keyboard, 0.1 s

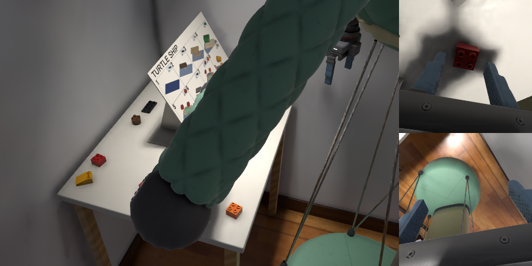R 405 696 1092, 0 100 0, 70 0 71, 110. L 14 805 849, 0 100 0, 92 0 38, 53. Base. Camera 1548, -3 65 76, 100 5 0

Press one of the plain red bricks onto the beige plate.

L> f7
